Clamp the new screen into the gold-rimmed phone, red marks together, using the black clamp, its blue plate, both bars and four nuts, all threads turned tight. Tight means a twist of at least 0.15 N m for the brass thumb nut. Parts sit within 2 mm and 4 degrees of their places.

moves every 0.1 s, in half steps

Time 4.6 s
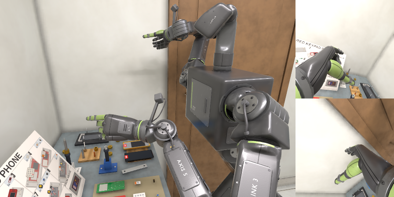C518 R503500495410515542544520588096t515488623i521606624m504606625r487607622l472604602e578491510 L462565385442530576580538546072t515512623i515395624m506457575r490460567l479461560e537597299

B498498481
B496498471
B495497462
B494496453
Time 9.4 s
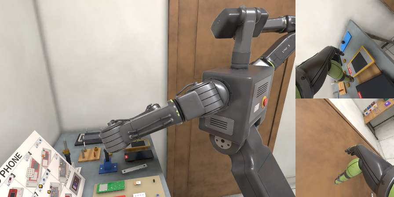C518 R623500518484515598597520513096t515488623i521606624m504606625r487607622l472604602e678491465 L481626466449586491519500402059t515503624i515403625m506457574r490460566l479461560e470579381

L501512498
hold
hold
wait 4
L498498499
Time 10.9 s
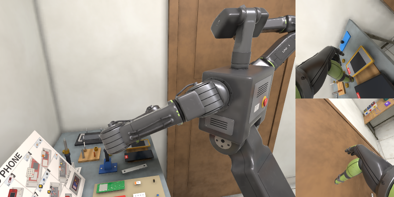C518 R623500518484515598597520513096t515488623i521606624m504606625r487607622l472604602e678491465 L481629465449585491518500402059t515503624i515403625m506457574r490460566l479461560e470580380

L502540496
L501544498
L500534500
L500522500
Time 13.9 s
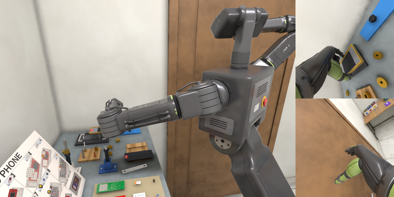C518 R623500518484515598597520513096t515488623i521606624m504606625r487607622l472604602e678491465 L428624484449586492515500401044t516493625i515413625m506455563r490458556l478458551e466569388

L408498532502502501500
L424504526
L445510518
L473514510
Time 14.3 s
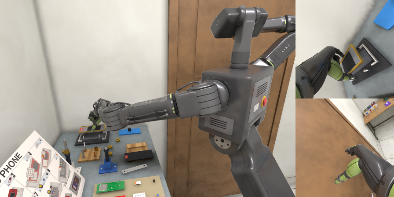C518 R623500518484515598597519513096t515488623i521606624m504606625r487607622l472604602e678491465 L412625489449586493515500401044t516493625i515413625m506455563r490457556l478458551e468568400

L492514503
L501510498
hold
L503498499
hold
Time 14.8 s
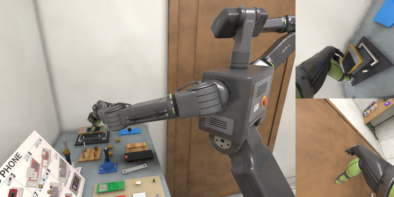C518 R623500518484515598597519513096t515488623i521606624m504606625r487607622l472604602e678491465 L412627489449586493515501401044t516493625i515413625m506455563r490457556l478458551e469569401

hold
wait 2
L504496497t499478498i502523498
L504496497
hold
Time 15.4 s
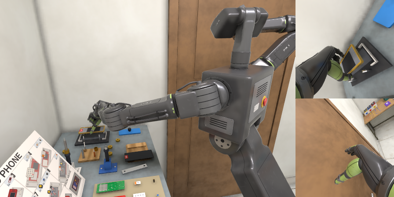C518 R623500518484515598597519513096t515488623i521606624m504606625r487607622l472604602e678491465 L412627489449586493515501401044t514493625i515413625m506455563r490457556l478458551e469569401

hold
L503506499498502499500
L504518497t502478498
L504526497
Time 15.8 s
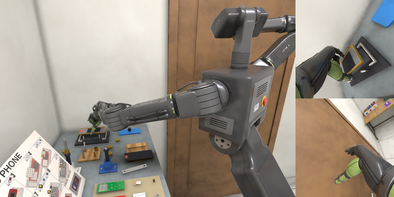C518 R623500518484515598597519513096t515488623i521606624m504606625r487607622l472604602e678491465 L412630489449586493514500401044t514493625i515413625m506455563r490457556l478458551e469570402

L501526498499502502500
L503518499
L503512499500500500500
hold
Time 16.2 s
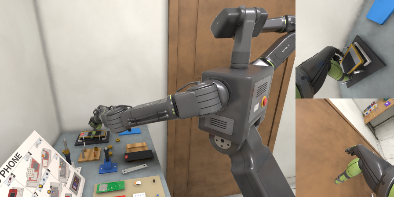C518 R623500518484515598597519513096t515488623i521606624m504606625r487607622l472604602e678491465 L412634489449586493513499401044t515493625i515413625m506455563r490457556l478458551e470573403

hold
hold
hold
hold
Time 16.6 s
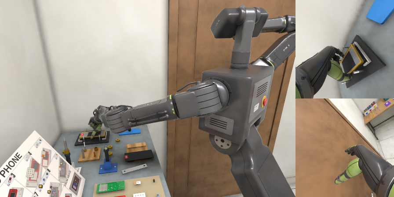C518 R623500518484515598597519513096t515488623i521606624m504606625r487607622l472604602e678491465 L412635489449586492513499401044t515493625i515413625m506455563r490457556l478458551e470573403

L502498501502498501500
L502500501
L503506499502498501500
L501510498
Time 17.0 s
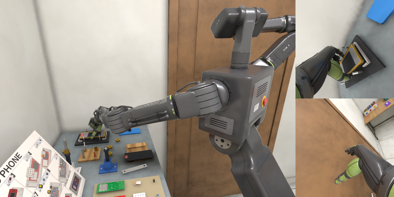C518 R623500518484515598597519513096t515488623i521606624m504606625r487607622l472604602e678491465 L412636489449586493515501401044t515493625i515413625m506455563r490457556l478458551e470573403

L503512499
L503510499
hold
L501500498
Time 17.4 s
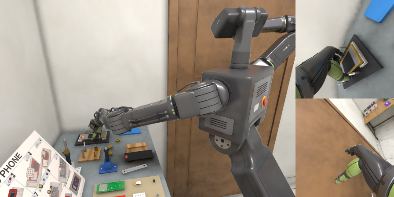C518 R623500518484515598597519513096t515488623i521606624m504606625r487607622l472604602e678491465 L412638489449586493515501401044t515493625i515413625m506455563r490457556l478458551e471575404

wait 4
Lt501489500i500512500
Lt501500500i501500500
Lt500502500i500498500
Lt500503500i500497500
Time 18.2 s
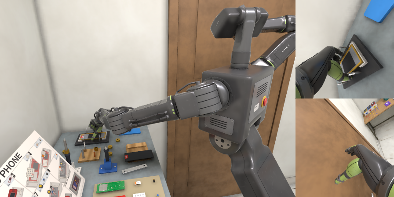C518 R623500518484515598597519513096t515488623i521606624m504606625r487607622l472604602e678491465 L412638489449586493515500401047t515495625i515411625m506455563r490457556l478458551e471575404

hold
hold
L501488498t500505500i500495500m500501504r500502504l501502502
L501472498m500502507l501502503
L510460493i500497500m500502508r500502507l500502506
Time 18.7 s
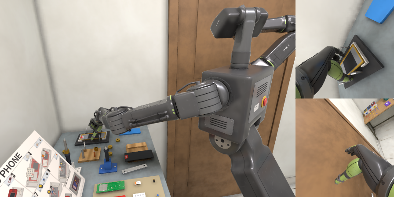C518 R623500518484515598597519513096t515488623i521606624m504606625r487607622l472604602e678491465 L412636489449585493515501401054t514500625i515405626m506456567r490458559l479460553e471574403

L526464483501500498500m500500506r500500504e484480464
L545470470502500496500m500500504r500500503l500500503
L565476455502500490500r500500502l501500502
L579480444502500486500r500500502
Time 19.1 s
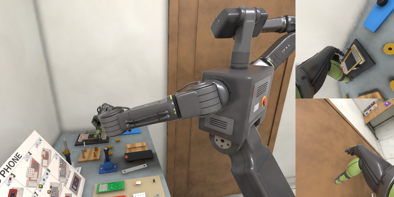C518 R623500518484515598597519513096t515488623i521606624m504606625r487607622l472604602e678491465 L421630483451587494515501401055t514501625i515405626m506457573r490459564l478461558e467570391

L583484442504498482500m500500501r500500502l500500502
L585488441504498478500l500500501
L584488442502500477500r500501501
L584490442503500475500e504482429
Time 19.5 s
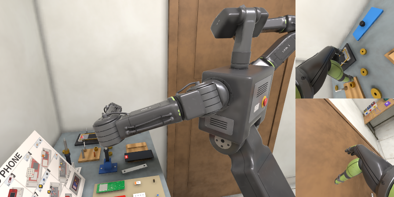C518 R623500518484515598597520513096t515488623i521606624m504606625r487607622l472604602e678491465 L437627472463593496516502401055t514501625i515405626m506457574r490459565l478461559e467569374

L584492442506498474500e507480433
L584496442506498474500
L584496442503500475500
L584496442503500475500
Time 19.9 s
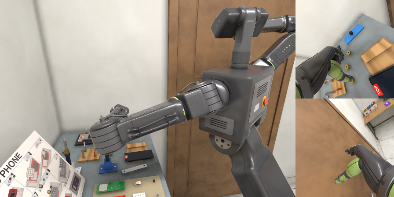C518 R623500518484515598597520513096t515488623i521606624m504606625r487607622l472604602e678491465 L456626460479598499517503401055t514501625i515405626m506457574r490460566l479461559e469565360

L584498442504498478500
L584502444503498479500
L580504447503500484500
L570508453501500487500
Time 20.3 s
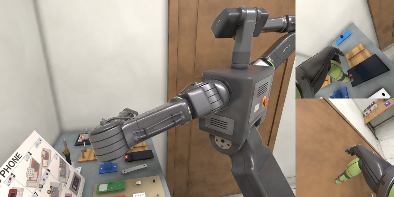C518 R623500518484515598597520513096t515488623i521606624m504606625r487607622l472604602e678491465 L477626446496600502518503402055t514501625i515405626m506457574r490460566l479461559e474561347

L555512464
L534514479
L515516492
L503514499
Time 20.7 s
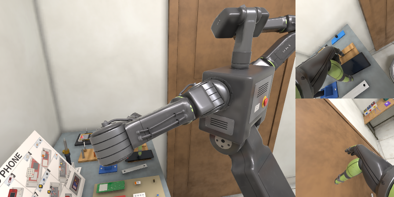C518 R623500518484515598597520513096t515488623i521606624m504606625r487607622l472604602e678491465 L485629440499600502518503402055t514501625i515405626m506457574r490460566l479461559e476560343

hold
hold
hold
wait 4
L498500504
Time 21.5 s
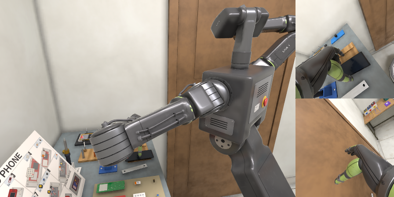C518 R623500518484515598597520513096t515488623i521606624m504606625r487607622l472604602e678491465 L485630440499600502518502402055t514501625i515405626m506457574r490460566l479461559e476561343

hold
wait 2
Lt501501500i500499500m500500501
Lt501503500i502497500m499499512
Lt500507500i505493500m499487534
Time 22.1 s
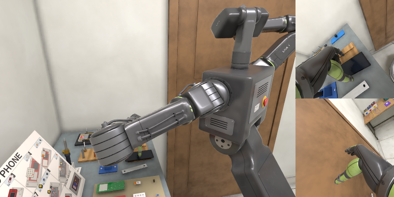C518 R623500518484515598597520513096t515488623i521606624m504606625r487607622l472604602e678491465 L485630440499600502518502402057t515503625i515403626m506457578r490460566l479461559e476561343

Lt500509499i507492499m499456546
Lt500507499i506494499m501443535
Lt500504499m501456514
Lm501476501
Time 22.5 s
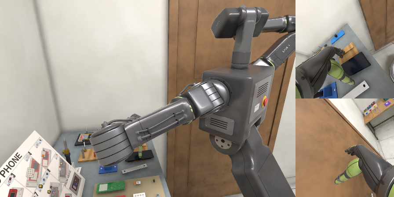C518 R623500518484515598597520513096t515488623i521606624m504606625r487607622l472604602e678491465 L485630440499600502518502402096t515512623i523394624m506403626r490460566l479461559e476561343

hold
hold
L501514503t500489501i500511501m500511500
L501528503501502498500t500495502i500503501m500503501
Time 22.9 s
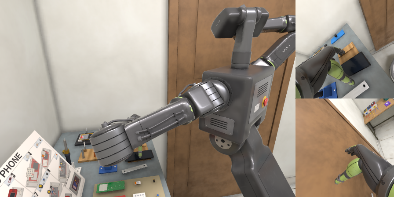C518 R623500518484515598597520513096t515488623i521606624m504606625r487607622l472604602e678491465 L485631440499600502518502402096t515509624i523398625m506397625r490460566l479461559e475562344

L502536501t500495501i500503500m500503500
L500536500t500496500i500504500m500504500
L500530500i500504500m500503499
L500520500i501503500m500504500
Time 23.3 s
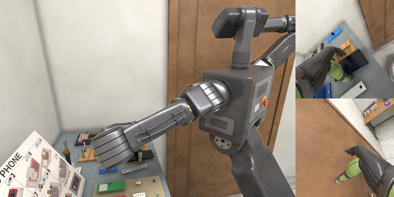C518 R623500518484515598597520513096t515488623i521606624m504606625r487607622l472604602e678491465 L485639441500600503517503401083t515502625i523404626m506403626r490460566l479461559e475565345

Lt500496501i500501500
L500502500t500487501i500506501m500507500r500500498l500500498
Lt500497500i500501500m500501500r499500500l501500500
Lt500492500i500503500m500504500r500500498l500500499
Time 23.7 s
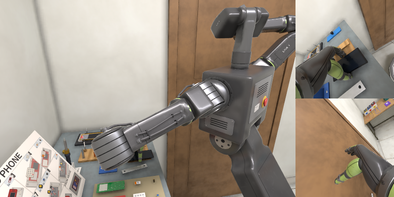C518 R623500518484515598597520513096t515488623i521606624m504606625r487607622l472604602e678491465 L485640440500600503517503402071t515494625i523408626m506407626r490460565l478461558e476565345

Lt500508499i500498499m500498500r500500501l500500501
Lt500507499
hold
hold
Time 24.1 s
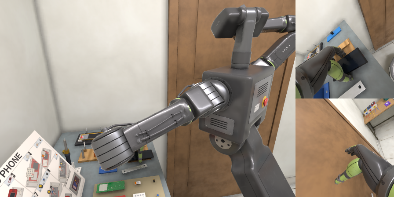C518 R623500518484515598597520513096t515488623i521606624m504606625r487607622l472604602e678491465 L485640440500600503517503402079t515500624i524406625m506406626r490460566l478461559e476565345

L499498502t500499500
L498496504499498502500t500493501i500503501m500503500
Lt500498500i500502500
Lt500494500i500504500r500500499
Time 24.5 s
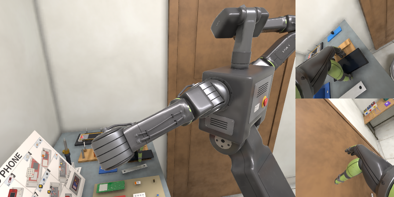C518 R623500518484515598597520513096t515488623i521606624m504606625r487607622l472604602e678491465 L485640441499600502518503402071t515495625i523410625m506408626r490460565l478461559e475565346

Lt500502500i500500499r500500501
Li500499500
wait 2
Lt500496500i500505500m500505500
Lt500491500i500504500
Li500504500m500505500
